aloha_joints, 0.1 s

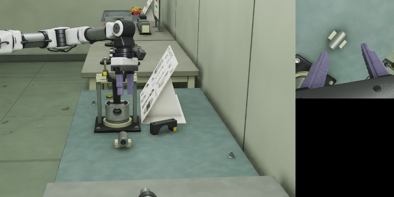R joints -54 84 79 104 84 91 -17, 738 -32 215, 0 -25 -97, -55 -81 20, 54. Torso joints 671. Base. Camera 721 -1473 641, 6 95 -30, 100 -7 0
[-0.936, 1.466, 1.385, 1.814, 1.471, 1.581, -0.292, 0.49, 0.671, 0.000, 0.000, 0.000]

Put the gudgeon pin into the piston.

[-0.859, 1.505, 1.472, 1.827, 1.564, 1.606, -0.123, 0.49, 0.671, 0.000, 0.000, 0.000]
